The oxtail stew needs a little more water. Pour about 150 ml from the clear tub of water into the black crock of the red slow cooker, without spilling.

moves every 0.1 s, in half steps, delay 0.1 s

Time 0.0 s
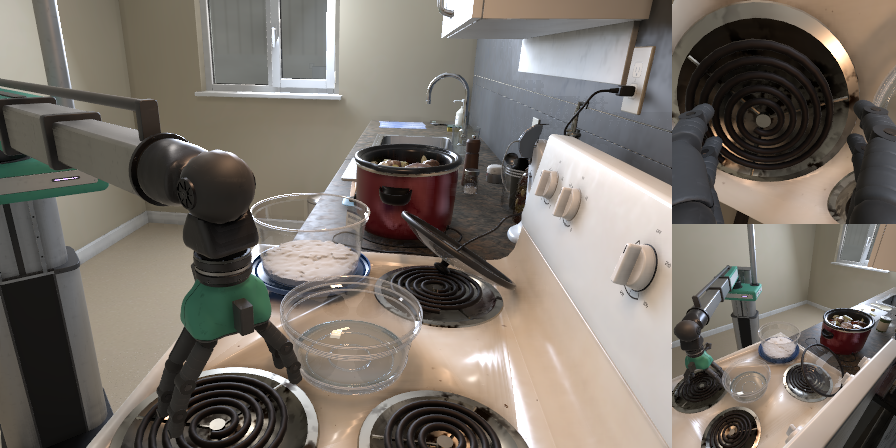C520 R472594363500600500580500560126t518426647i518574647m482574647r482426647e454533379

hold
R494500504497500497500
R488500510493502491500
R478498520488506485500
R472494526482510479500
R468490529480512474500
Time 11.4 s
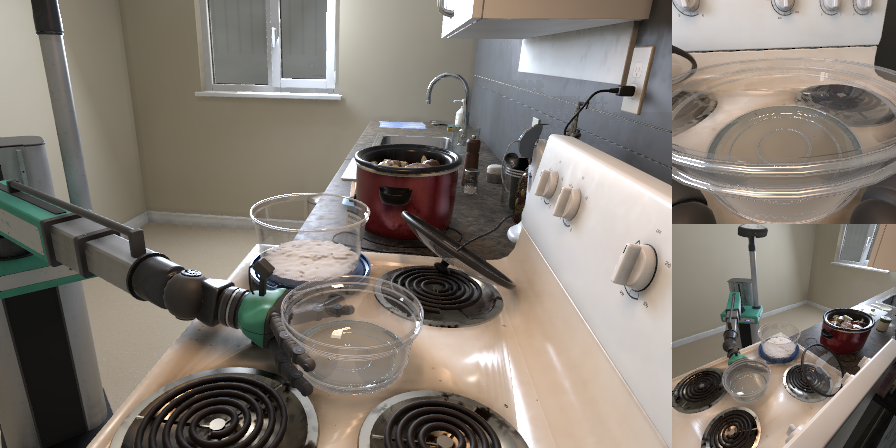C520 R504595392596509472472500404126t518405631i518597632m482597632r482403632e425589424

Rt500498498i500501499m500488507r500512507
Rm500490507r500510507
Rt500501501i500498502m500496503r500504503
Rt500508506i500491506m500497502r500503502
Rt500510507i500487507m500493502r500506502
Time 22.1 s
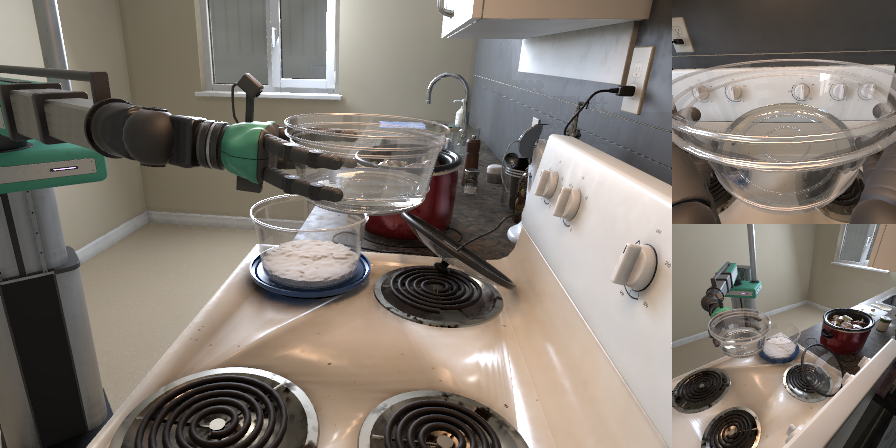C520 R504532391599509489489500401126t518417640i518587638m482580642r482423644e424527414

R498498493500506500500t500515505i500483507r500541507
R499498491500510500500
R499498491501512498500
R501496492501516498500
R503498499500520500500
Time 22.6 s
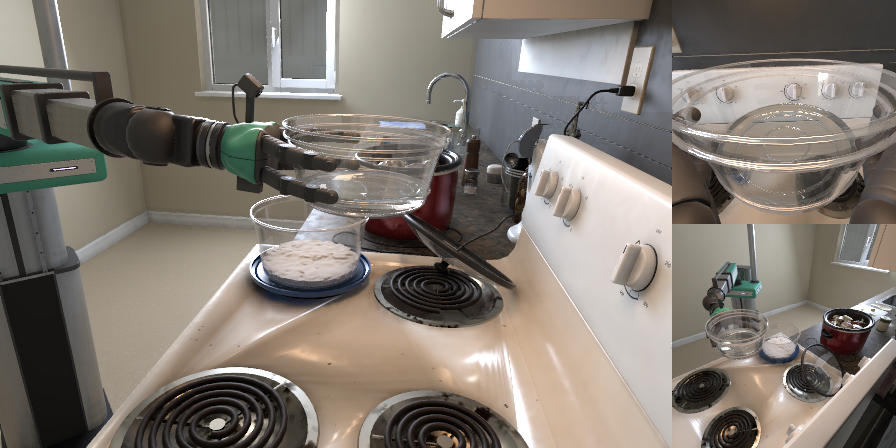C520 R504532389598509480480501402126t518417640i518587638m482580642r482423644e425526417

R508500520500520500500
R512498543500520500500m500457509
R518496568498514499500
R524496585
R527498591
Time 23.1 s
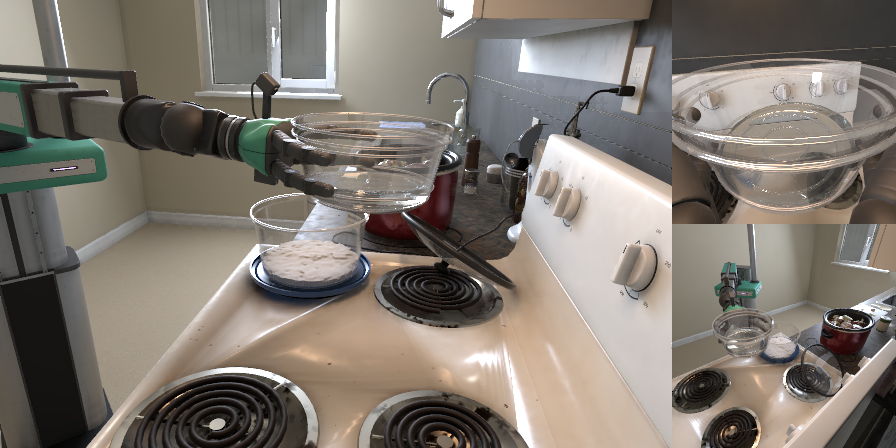C520 R508532400593509465465500406126t518417640i518587638m482580642r482423644e430526437

R527498591500496500500
R527498591500494500500
R528498589500492500500
R529498589500492500500
R527498591500492500500t501514505i500484507r500542507
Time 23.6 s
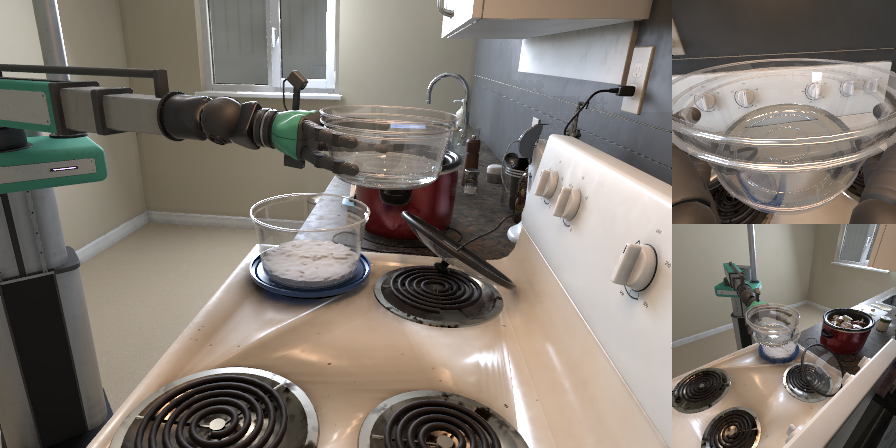C520 R516532425595509469469500405126t518417640i518587638m482580642r482423644e435526456

R526498592500490500500
R527498591500490500500
R527498591500490500500
R527498591500490500500
R524498592498490499500
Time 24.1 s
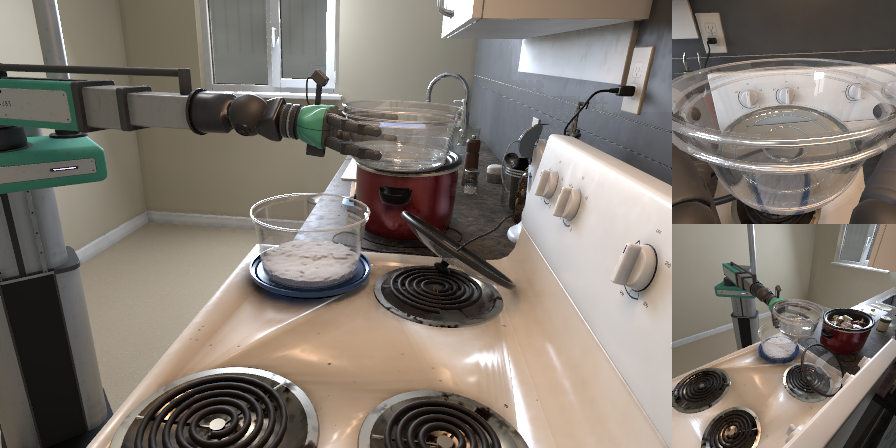C520 R523532450597509477477500403126t519417640i518587638m482580642r482423644e440526473

R524498592494490500500i500485507m500456509
R525498590487490502500
R524498587482488502500
R522498580478488503500
R520498575476490502500
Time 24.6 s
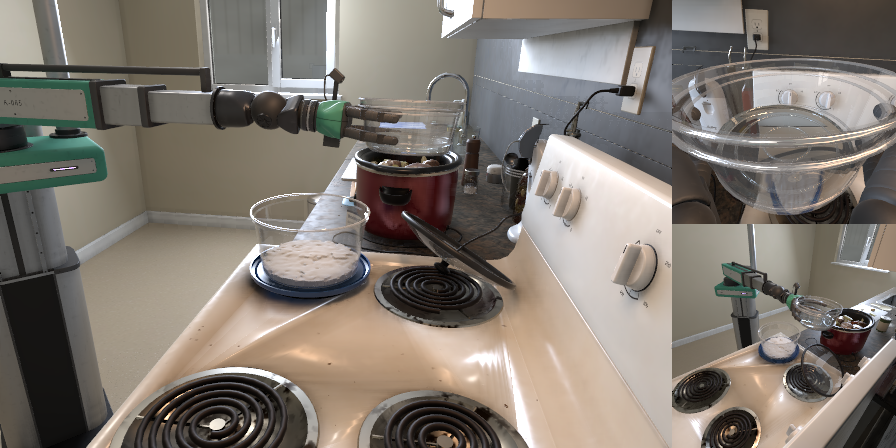C520 R531532477599509487488486402126t519417640i518587638m482580642r482423644e445526489

R517498570476490502500
R515498565476490502500
R516498563474492501500
R516498563474492501500t500513505i500486506m500455509r500543507
R516498567477490500500
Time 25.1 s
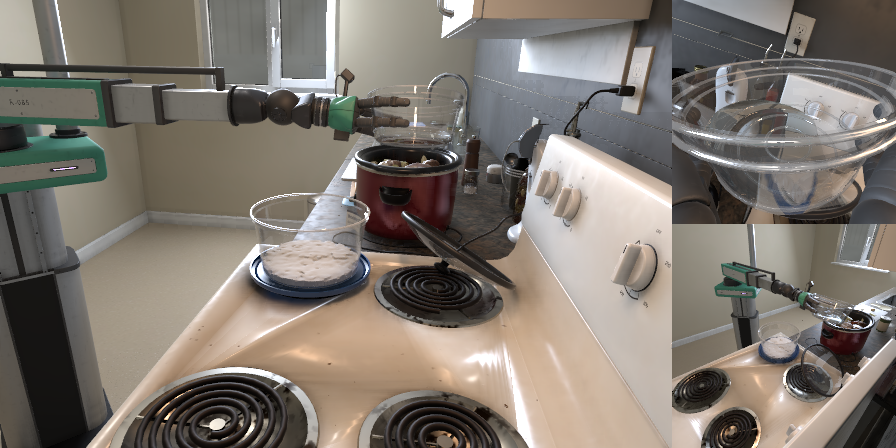C520 R535532493599509493496464407126t519417640i518587638m482580642r482423644e449526502

R516498567478490501500
R514498567478490501500
R515498565481492500500t500524509i500468510m500460509r500541508
R514498562485492499500
R513498558489492500500
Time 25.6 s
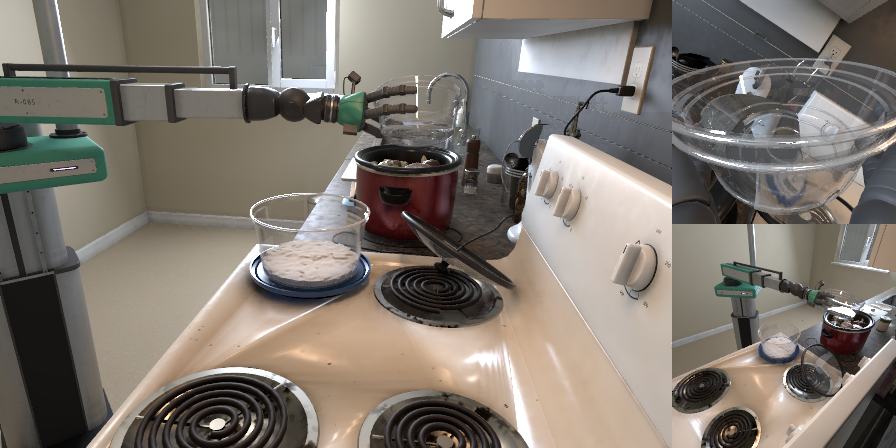C520 R540532512600509499505446416126t518417640i518586638m482580643r482423644e454526513

R510498548494494500500t500524508i500468510m500459509r500542508
R507498539496496499500
R506498530
R503498520500498500500
R500498511
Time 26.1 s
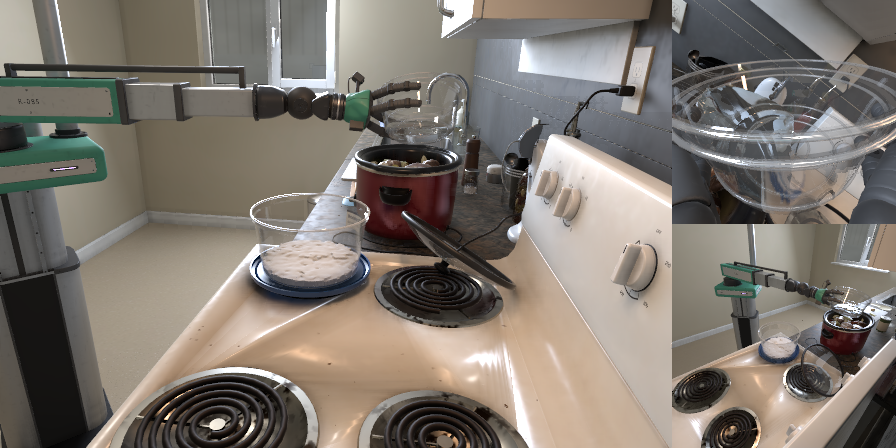C520 R542532523600509503508441419126t518417641i518585639m482579643r482423644e456526520

hold
Rt500525508i500467510m500459509r500543508
hold
hold
hold
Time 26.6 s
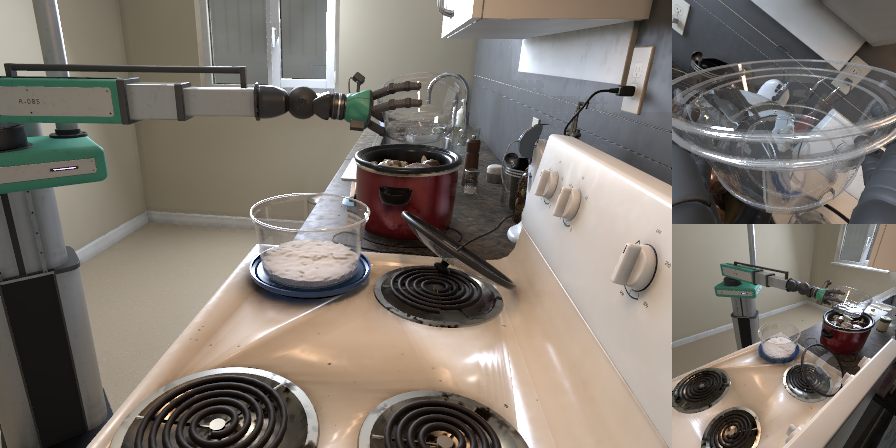C520 R542532524599509504509441419126t518417641i518585638m482579643r482423645e456526520

hold
R500496500501500498500
hold
hold
hold
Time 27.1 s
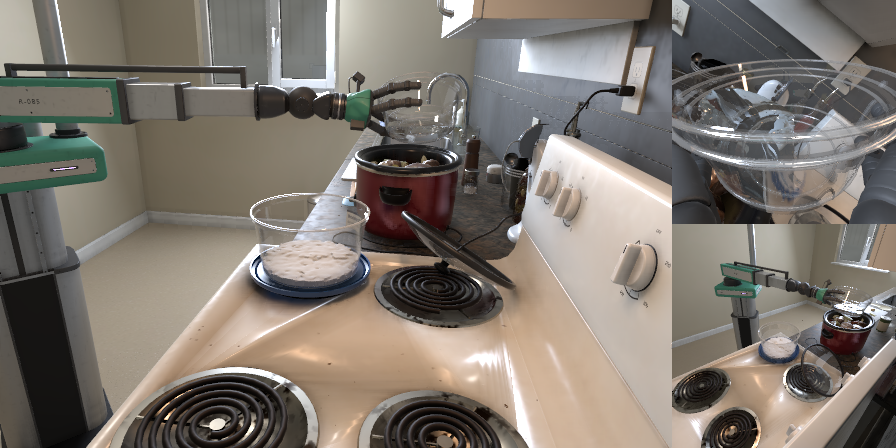C520 R542532524600509504508441419126t518417641i518585638m482579643r482423645e456526520

hold
hold
hold
hold
hold
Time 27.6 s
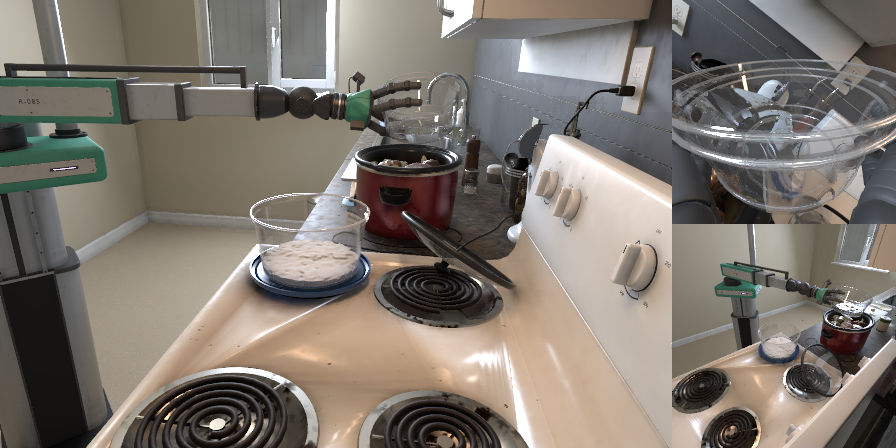C520 R542532524600509504508441419126t518417641i518585638m482579643r482423645e456526520

hold
hold
hold
hold
hold
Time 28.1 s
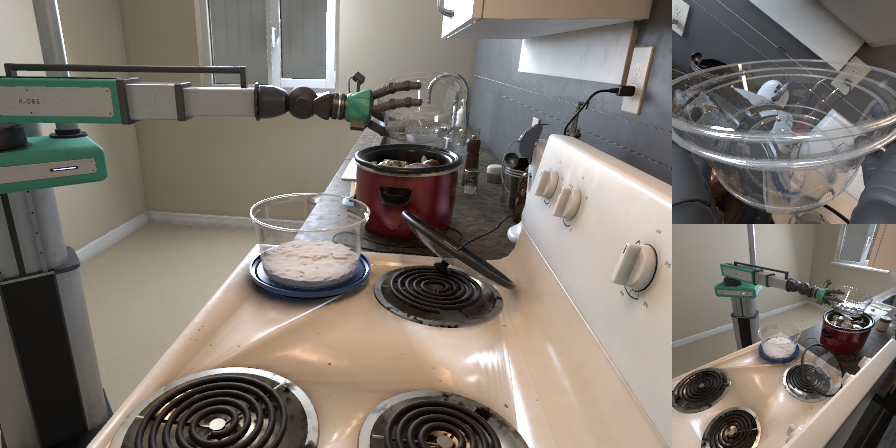C520 R542532524600509504508441419126t518417641i518585638m482579643r482423645e456526520

hold
hold
hold
hold
hold
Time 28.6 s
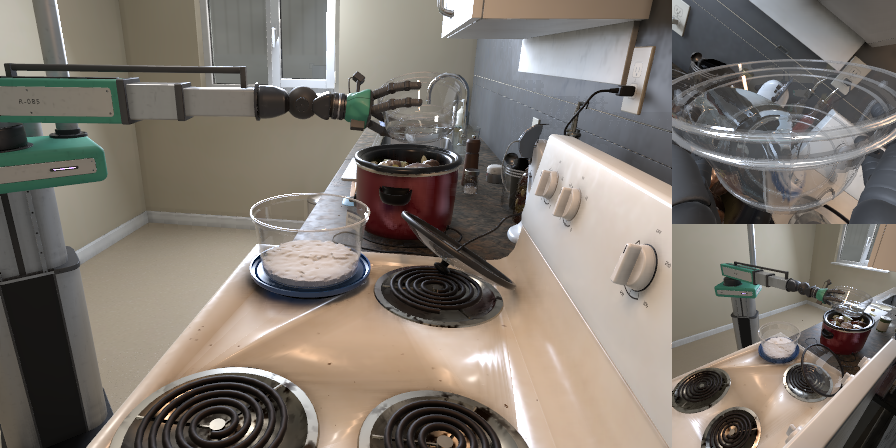C520 R542532524600509504508441419126t518417641i518585638m482579643r482423645e456526520

hold
hold
hold
hold
hold
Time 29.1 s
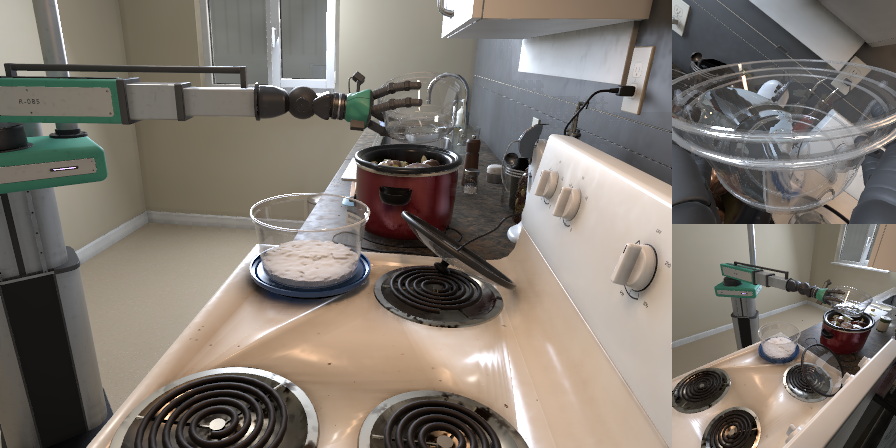C520 R542532524600509504508441419126t518417641i518585638m482579643r482423645e456526520

hold
hold
hold
hold
hold
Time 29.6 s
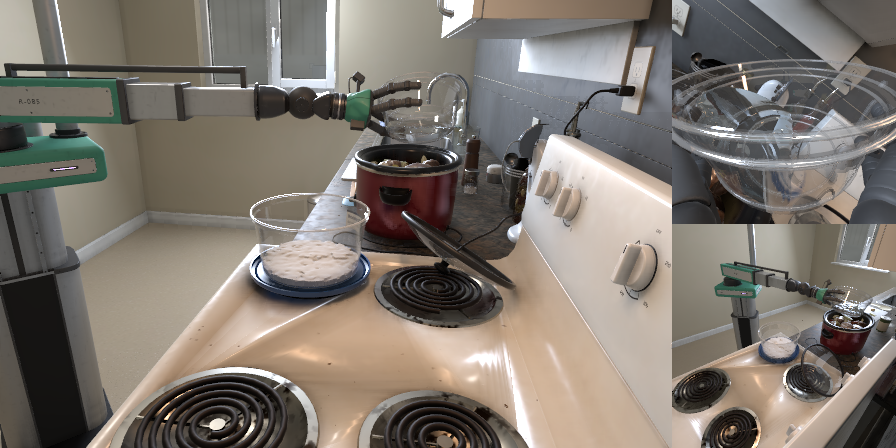C520 R542532524600509504508441419126t518417641i518585638m482579643r482423645e456526520

hold
hold
hold
hold
hold
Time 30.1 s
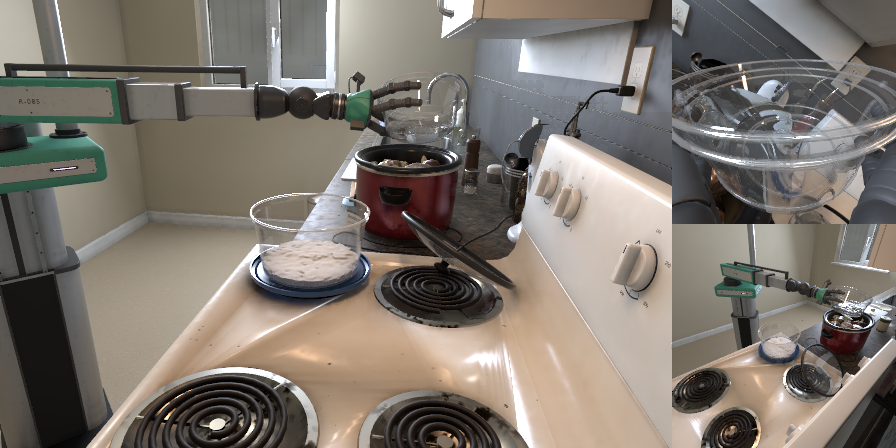C520 R542532524600509504508441419126t518417641i518585638m482579643r482423645e456526520

hold
hold
hold
hold
hold
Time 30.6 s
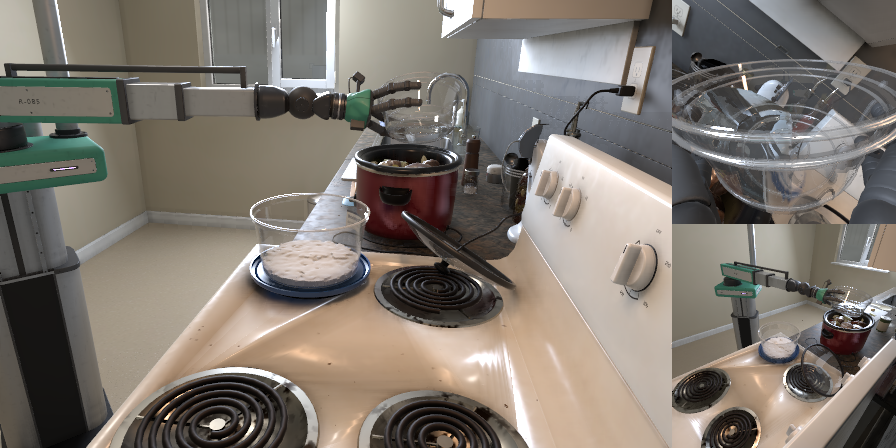C520 R542532524600509504508441419126t518417641i518585638m482579643r482423645e456526520

hold
hold
hold
hold
hold
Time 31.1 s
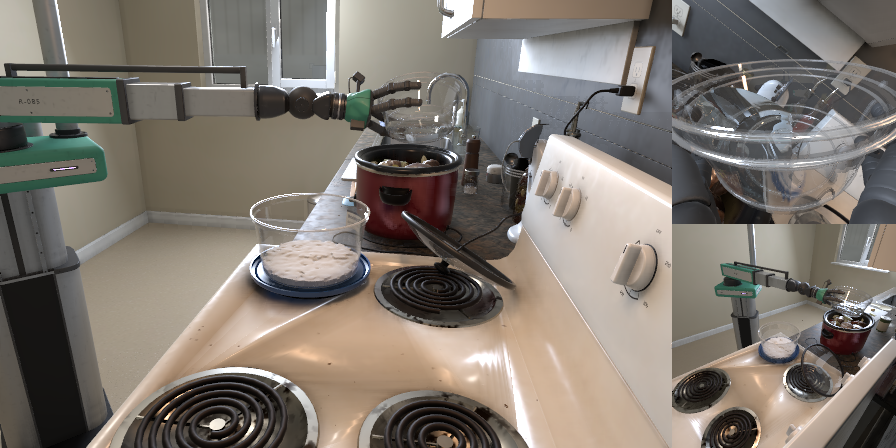C520 R542532524600509504508441419126t518417641i518585638m482579643r482423645e456526520

hold
hold
hold
hold
hold
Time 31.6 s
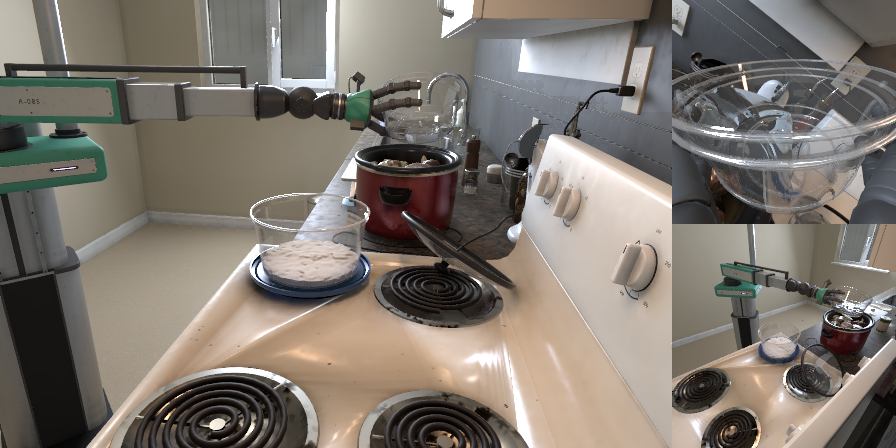C520 R542532524600509504508441419126t518417641i518585638m482579643r482423645e456526520

hold
hold
hold
hold
hold
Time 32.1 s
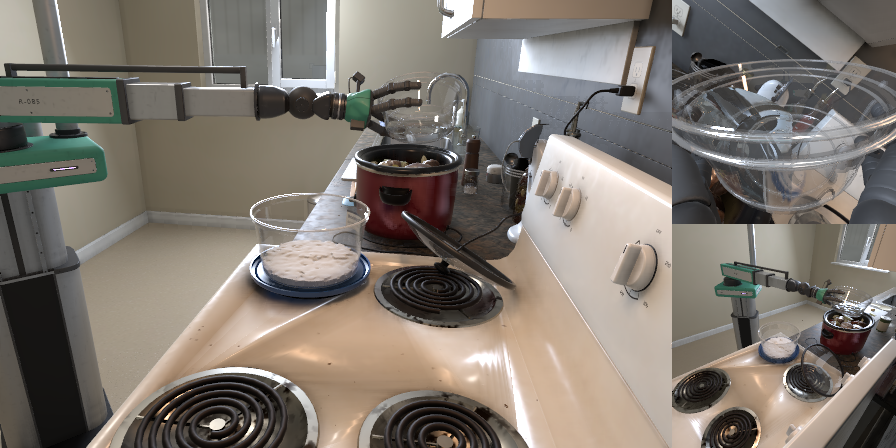C520 R542532524600509504508441419126t518417641i518585638m482579643r482423645e456526520

hold
hold
hold
hold
hold
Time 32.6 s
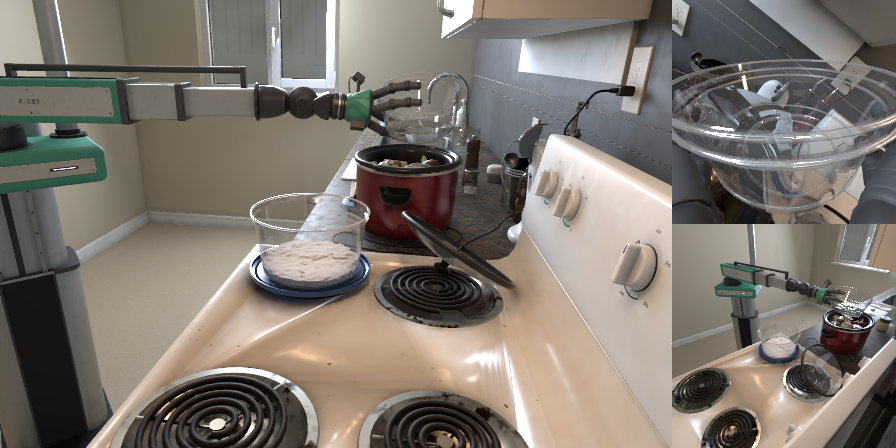C520 R542532524600509504508441419126t518417641i518585638m482579643r482423645e456526520

hold
hold
hold
hold
hold
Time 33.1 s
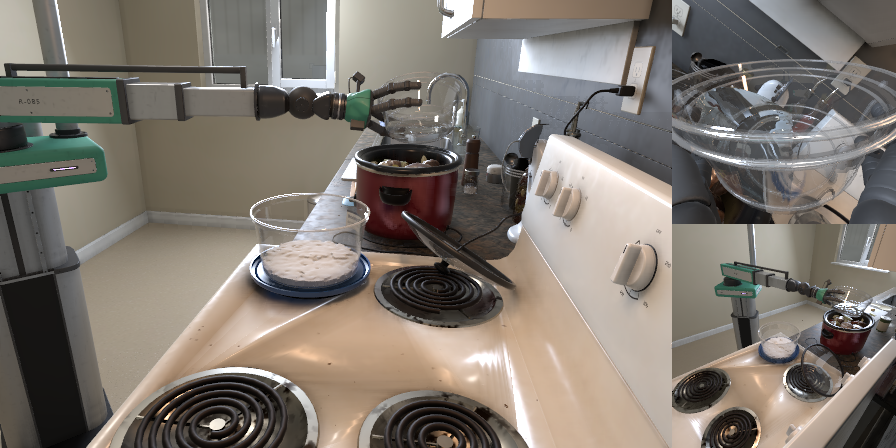C520 R542532524600509504508441419126t518417641i518585638m482579643r482423645e456526520

hold
hold
hold
hold
hold
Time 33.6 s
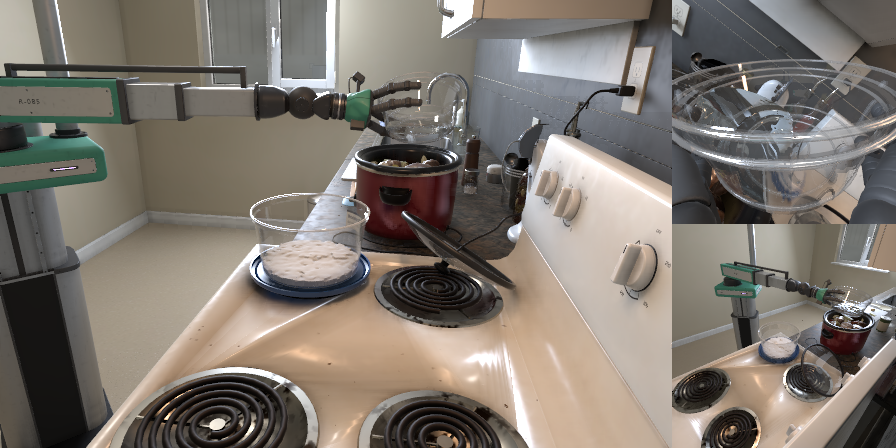C520 R542532524600509504508441419126t518417641i518585638m482579643r482423645e456526520

hold
hold
hold
hold
hold
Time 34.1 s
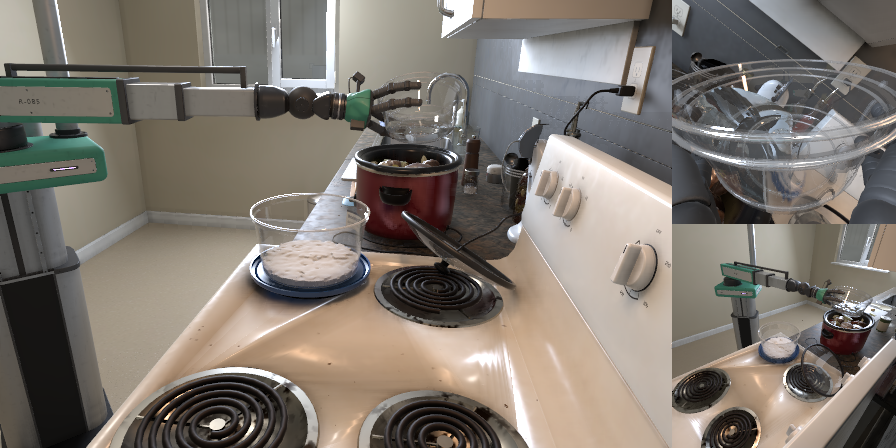C520 R542532524600509504508441419126t518417641i518585638m482579643r482423645e456526520

hold
hold
hold
hold
hold
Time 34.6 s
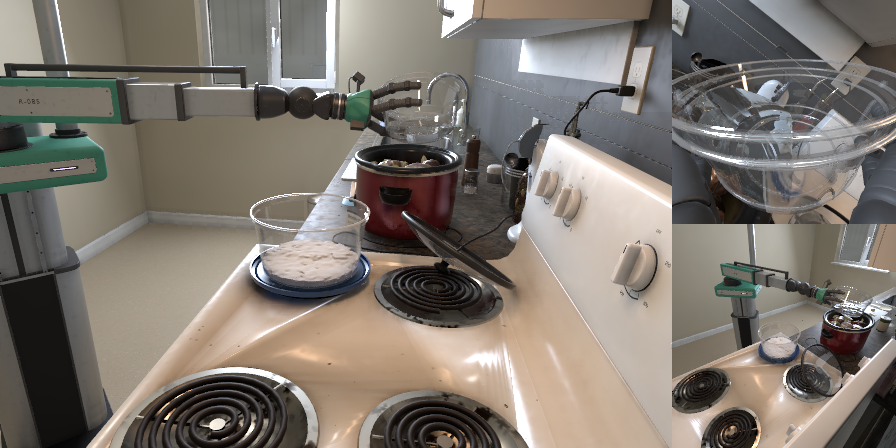C520 R542532524600509504508441419126t518417641i518585638m482579643r482423645e456526520

R497498501496500501500
R497498501490500498500
R500498500488500498500
R500498500487498500500
R500498500487498500500
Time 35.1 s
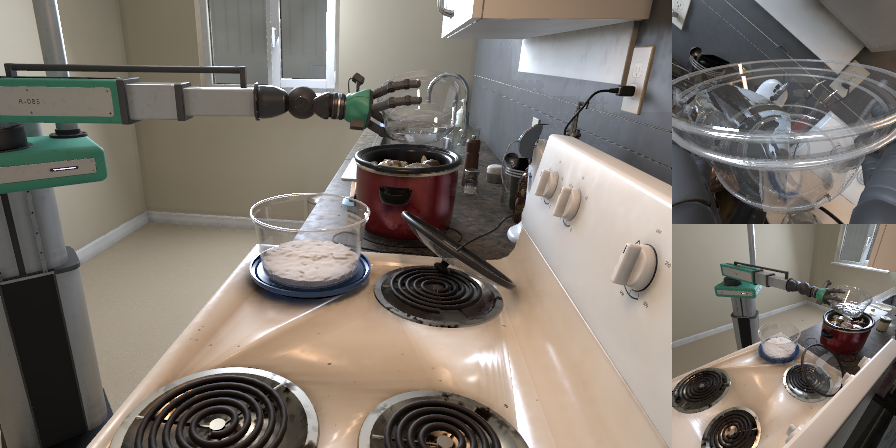C520 R542532524600509503508435424126t518417641i518585638m482579643r482423645e456526520

R498498499490498498500
R498498499492500499500
R500498500492500499500
R499498502494500500500
R499498502494500498500
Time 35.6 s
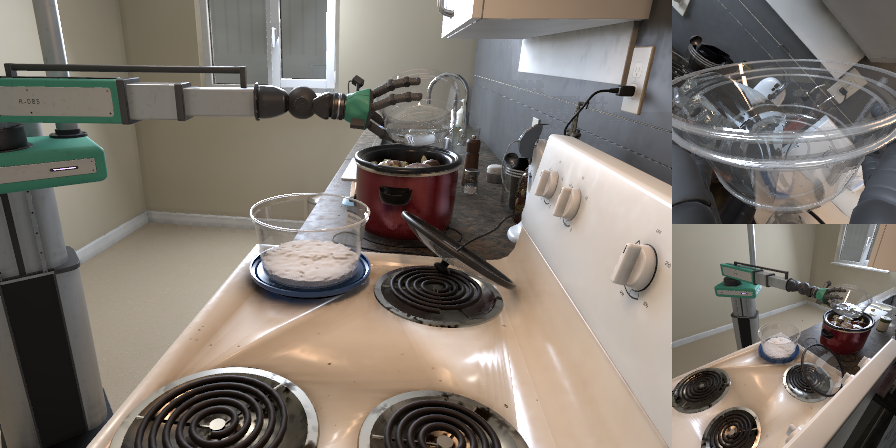C520 R542532524600509503509428431126t518417641i518585639m482579643r482423645e456526521

R498496499494498498500
R500498500494498500500
R500498500494500500500
R500498500494500500500
R498498499494500498500
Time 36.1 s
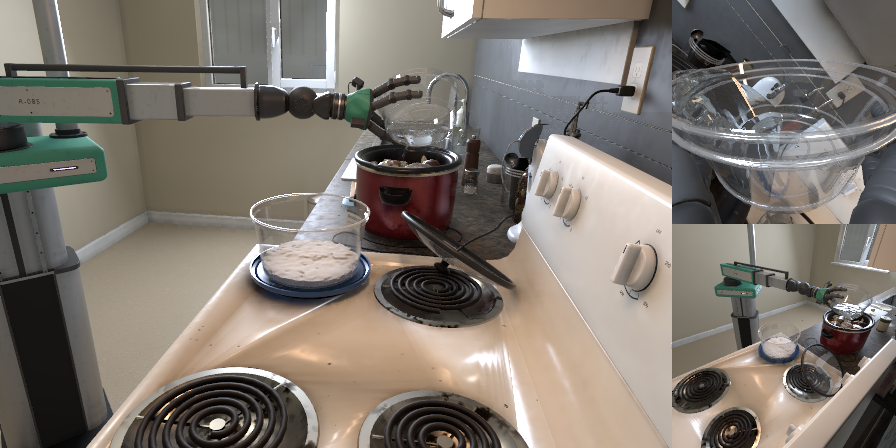C520 R542532524600509503509424436126t518417641i518585639m482579643r482423645e456526521

R498498499494500500500
R500498500494498500500
R499498502494498500500
R498498499494500498500
R498496499494500498500
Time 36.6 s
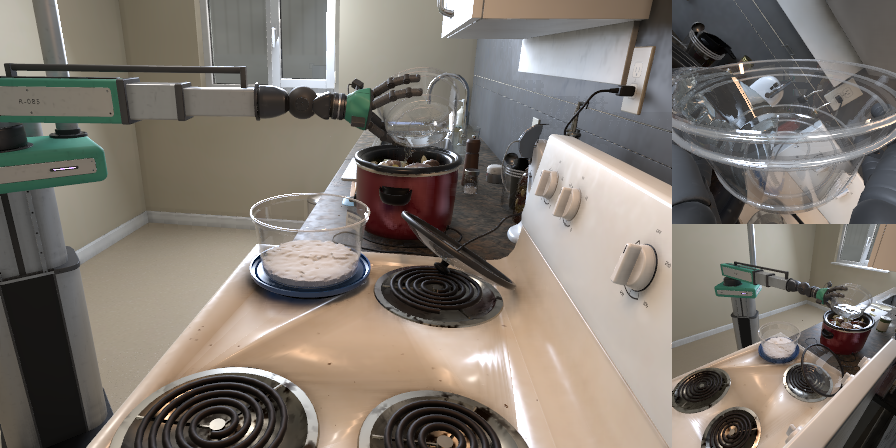C520 R542532524600509504510420441126t518417641i518585639m482579643r482423645e456526520

R500498500494500500500
R500500500494500500500
R499498502494498500500
R499498502494498500500
R500498500496500499500
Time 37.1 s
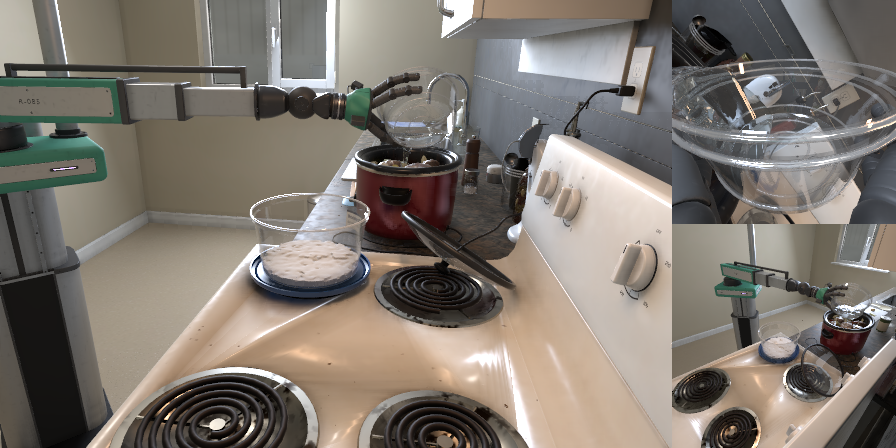C520 R542532524600509504510416447126t518417641i518585638m482579643r482423645e456526520

hold
hold
hold
hold
hold
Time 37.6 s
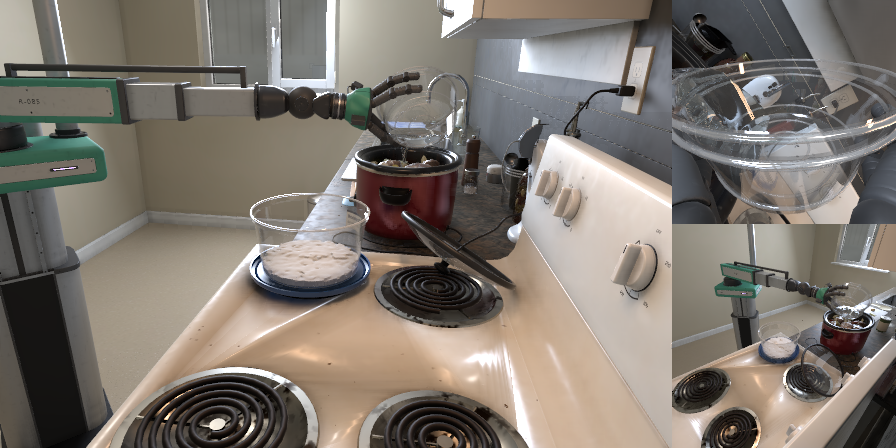C520 R542532524600509503509415448126t518417641i518585638m482579643r482423645e456526521

hold
hold
R498498499506500500500
R498498499513502500500
R500498500517502500500
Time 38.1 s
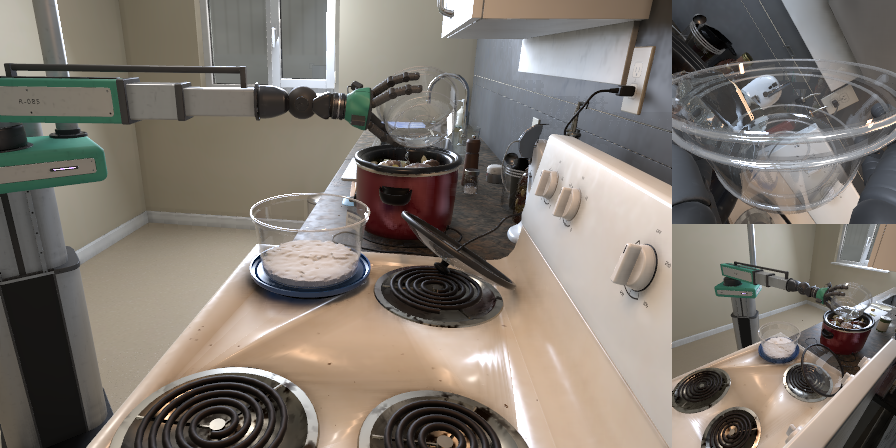C520 R542532524600509504509417445126t518417641i518585638m482579643r482423645e456526520

R500500500521502501500
R500500500523502500500
R500498500525502501500
R500498500523502500500
R500500500523502502500
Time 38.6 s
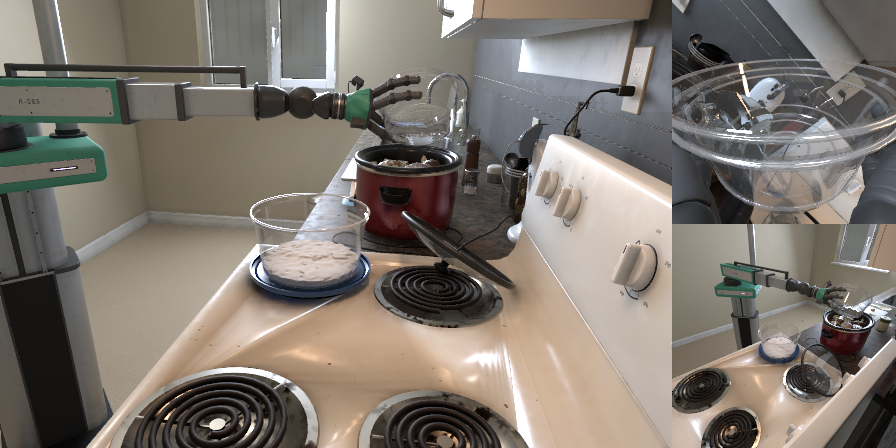C520 R542532524600509504509431428126t518417641i518585638m482579643r482423645e456526520

R498500499521502501500
R498498499517502500500
hold
hold
hold
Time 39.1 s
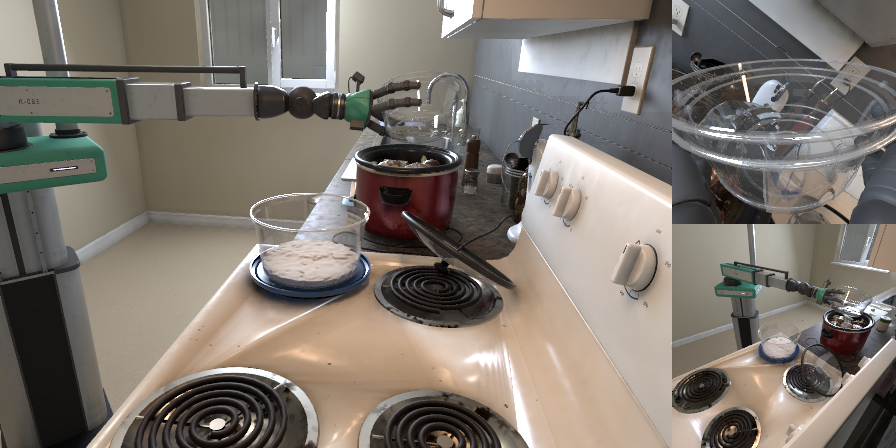C520 R542532524600509504508441419126t518417641i518585638m482579643r482423645e456526520

R497498490506502500500
R494498476511504500500
R490498462515504501500
R488500451519506500500
R483500436523508500500
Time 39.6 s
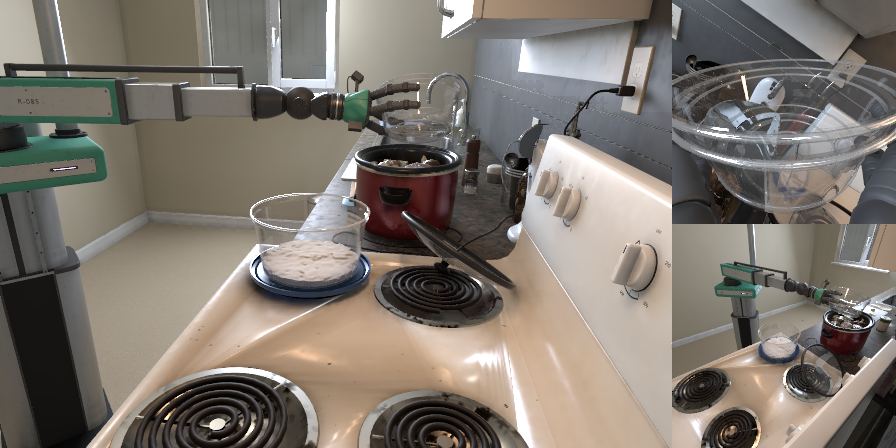C520 R541532517600509501506449414126t518417641i518585638m482579643r482423645e454526515

R478498424528510499500
R477498415530512498500
R477498411530514498500
R475500406529514498500
R473500403527514497500
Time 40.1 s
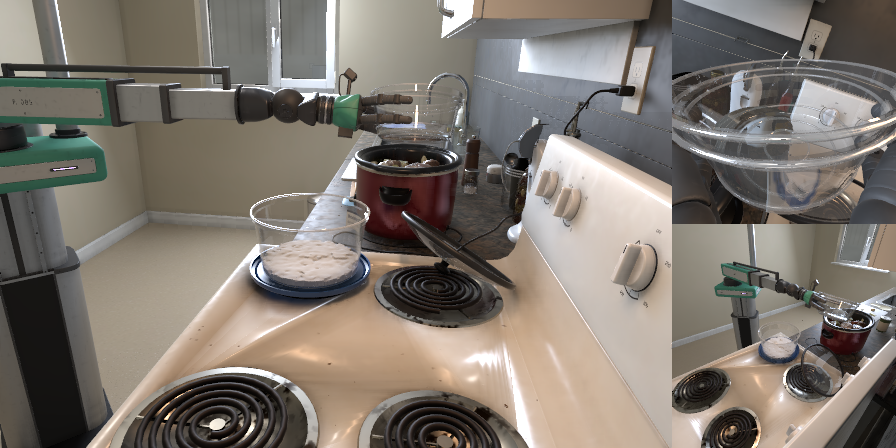C520 R535532495599509493496474403126t518417641i518585638m482580643r482423645e448526500

R474498401525512496500
R472498401522512497500
R470500400520512497500
R471498402516512497500
R471498402510512497500
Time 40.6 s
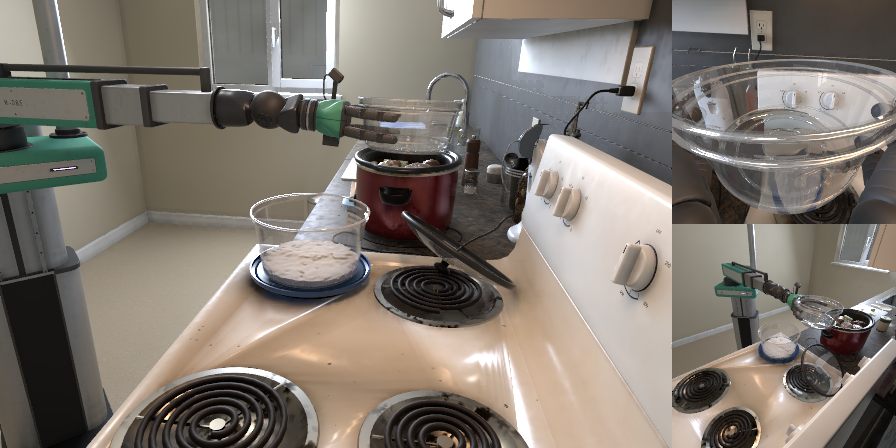C520 R527532467598509483484497401126t518417641i518586638m482580643r482423645e442526481

R470498402505512498500
R469500404503512499500
R469500404500510500500
R469498404500510500500
R469498404500510500500
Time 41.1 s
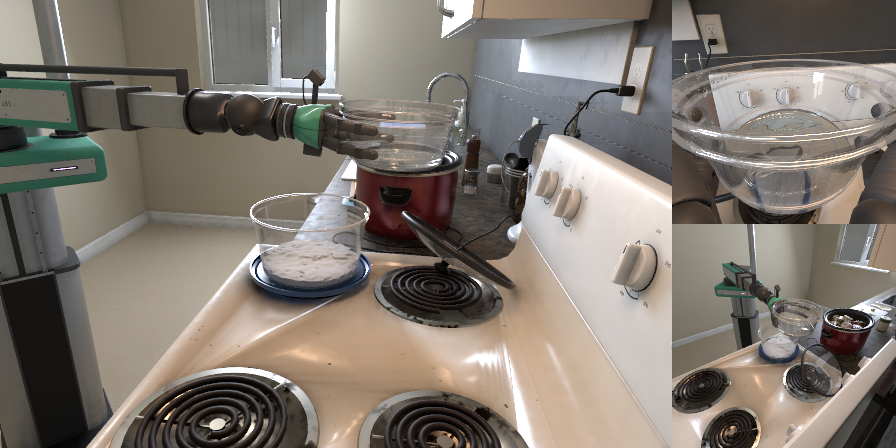C520 R519532440596509474474501404126t518417641i518586638m482580643r482423645e435526463

R469498404500510500500
R469498404500510500500
R469500404500508500500
R466500405500506500500
R467498403
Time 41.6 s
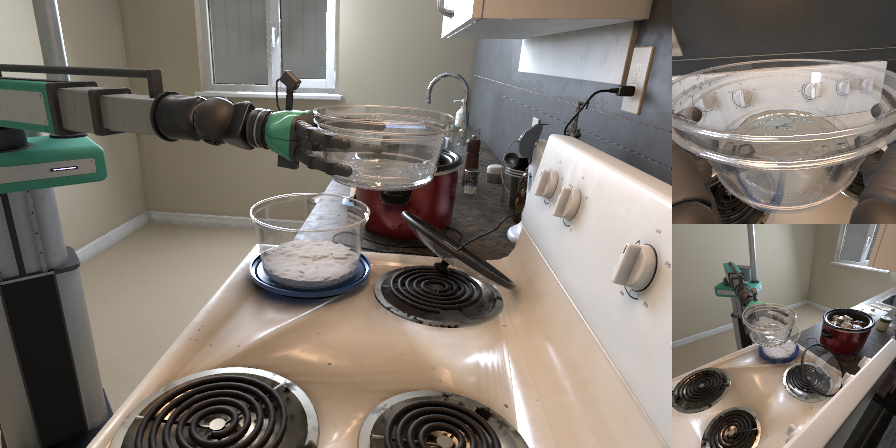C520 R510532412594509466466501406126t518417641i518586638m482580643r482423645e429526443

R468498406
R472498413498496499500
R475498427498488499500
R484500456500482500500
R492500487500480500500
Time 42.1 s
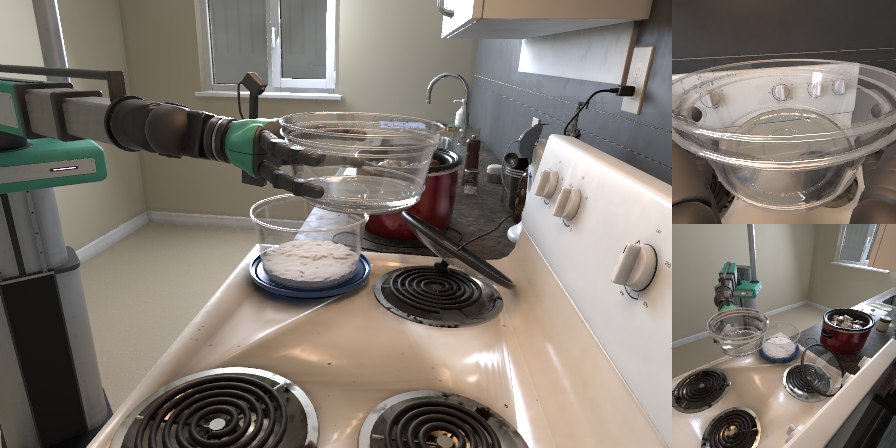C520 R502532389595509472471500404126t518417641i518586638m482580643r482423645e423526421

R500498506500480500500
R500498511500484500500
R500500513500488500500
R498500510498492499500
R500498506500496500500
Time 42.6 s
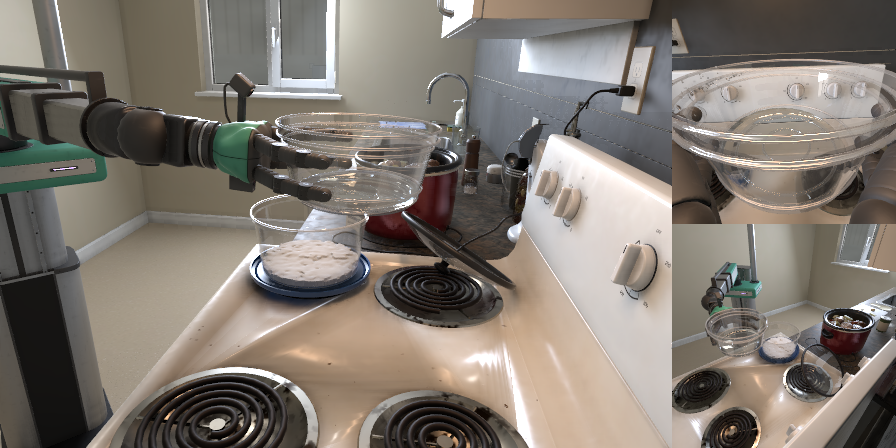C520 R502532392599509487487500401126t518417641i518586638m482580643r482423645e422526415

R499498502500498500500
hold
hold
hold
R500504500
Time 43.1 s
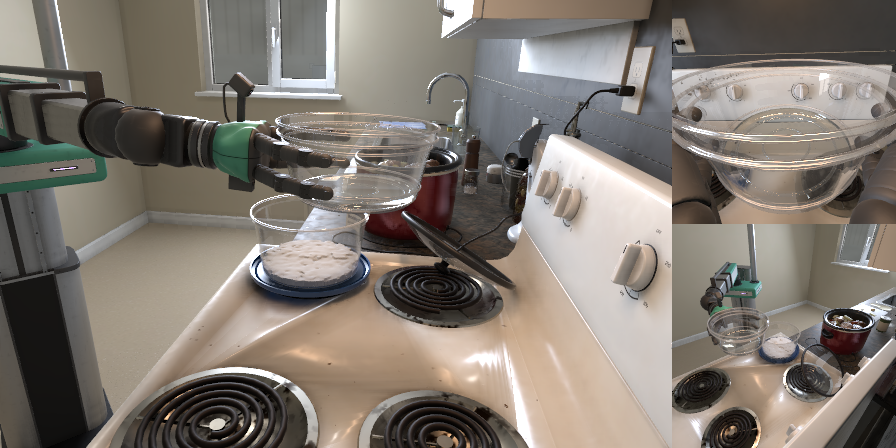C520 R502532392599509488488500401126t518417641i518586638m482580643r482423645e421526415

R500512500e501512498
R500520500e500522500
R500530500e500532500
R500538500e500538500
R500546500e500542500
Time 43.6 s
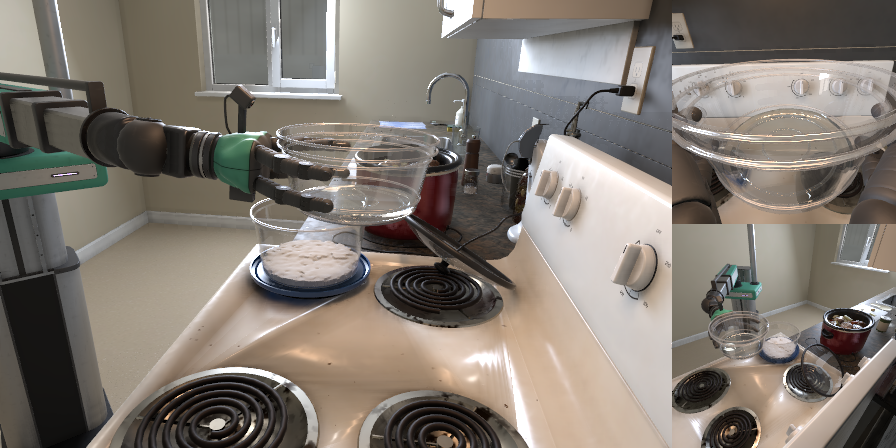C520 R502538392599509488488500401126t518417641i518586638m482580643r482423645e422533415

R500552500e500542500
R500550500e500542500
R500548500e500542500
R499548502e500542500
R499548502e500542500
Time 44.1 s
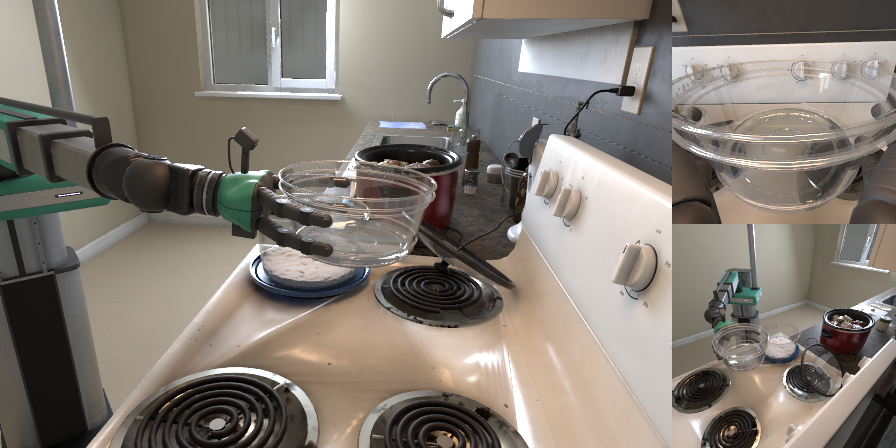C520 R502551392599511488488500401126t518417641i518586638m482580643r482423645e422546415

R500546500e500542500
R498544499e501542498
R498546499e498542499
R500550500e501542498
R500548500e501542498
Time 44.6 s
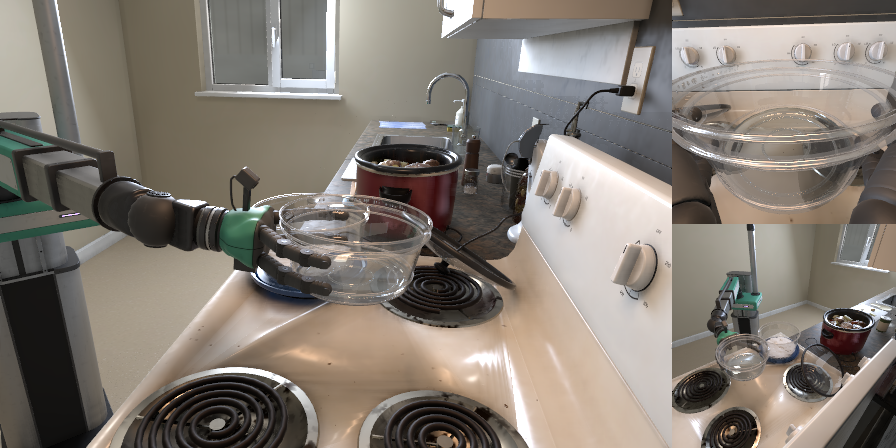C520 R502564392599511488488500401126t518417641i518586638m482580643r482423645e422558415

R500546500e500542500
R500544500e500542500
R500548500e500542500
R500546500e500542500
R500546500e500542500
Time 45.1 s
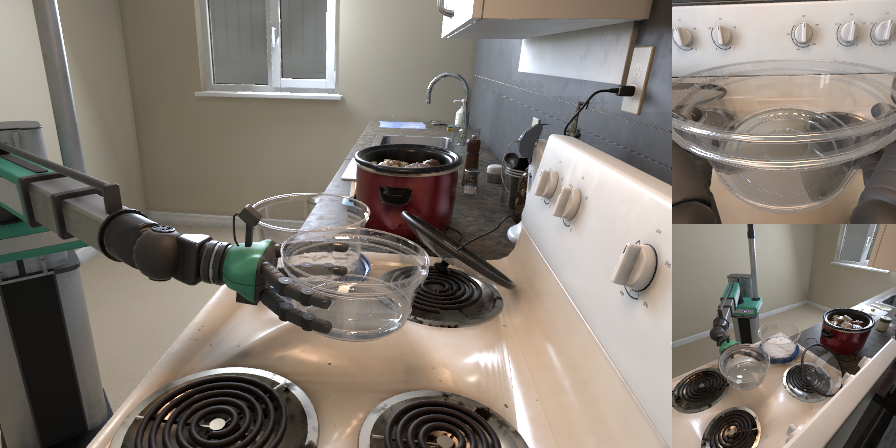C520 R502576392599511488488500401126t518417641i518586638m482580643r482423645e422571415

R500546500e500542500
R499544502e500542500
R499546502e500542500
R500546500e500542500
R500538500e499542497
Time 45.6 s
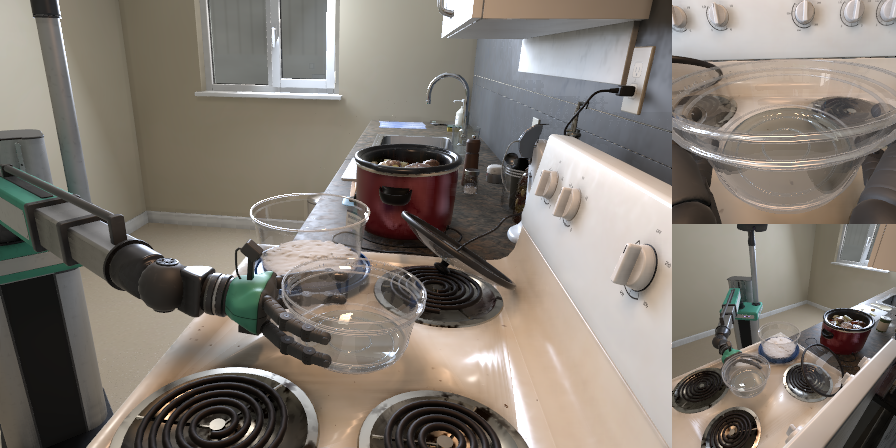C520 R502590392599511488488500401126t518417641i518586638m482580643r482423645e422583415

R498528499e498538499
R498518499e498522499
R500506500e500510500
hold
R500500500
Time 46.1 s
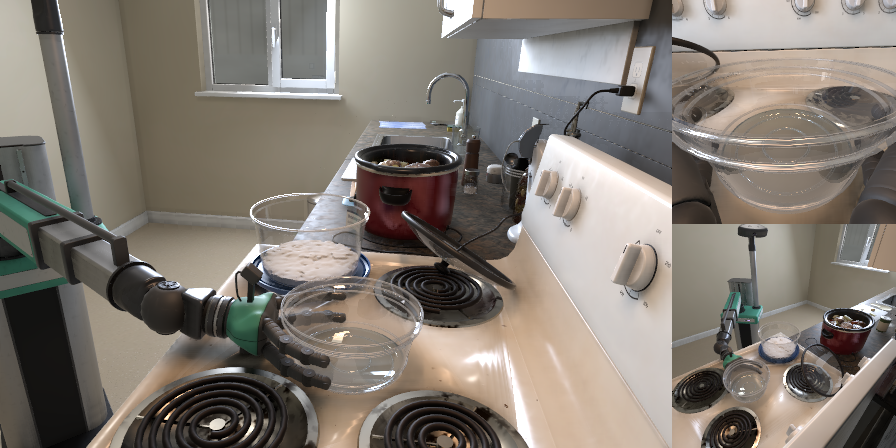C520 R502594392599509488488500401126t518417641i518586638m482580643r482424645e422589415

hold
hold
Rt500516506i500478508m500473508r500527507
Rt500504502i500495503m500494503r500506503
Rt500499499i500501499m500501499r500499499
